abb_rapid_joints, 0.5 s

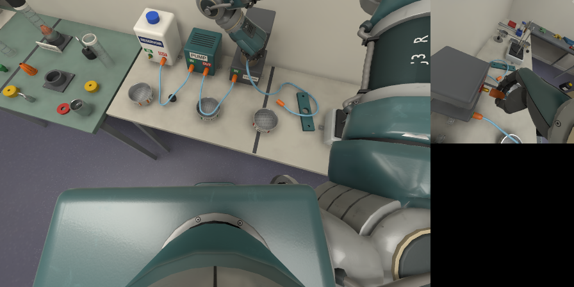R joints 106 18 -121 87 -89 102 0, 566 -130 221, 26 -10 -96, -37 -93 0, 13, tips 15 31 124, 24 60 126, 6 58 125, -10 43 56, -22 41 51. Torso joints 749. Base. Camera 106 -3 641, 31 0 -95, -2 -100 0
MoveAbsJ [106.5,18.2,-121.3,87.3,-89.2,101.6,0.1], vmax, fine, tool0;
g_MoveTo 12.7;
Set_thumb [15.0,31.2,124.3];
Set_index [24.0,59.8,125.9];
Set_middle [6.4,58.0,125.0];
Set_ring [-10.3,43.4,55.6];
Set_little [-21.7,41.4,50.9];
Set_torso [748.7];
Set_base [0.0,0.0,0.0];

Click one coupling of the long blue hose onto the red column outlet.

MoveAbsJ [105.9,17.8,-121.5,84.2,-89.9,101.2,-2.4], vmax, fine, tool0;
g_MoveTo 0.5;
Set_thumb [19.4,54.3,116.3];
Set_index [21.3,45.9,120.9];
Set_middle [5.7,48.5,120.7];
Set_ring [-10.4,43.7,55.3];
Set_little [-21.2,41.0,51.4];
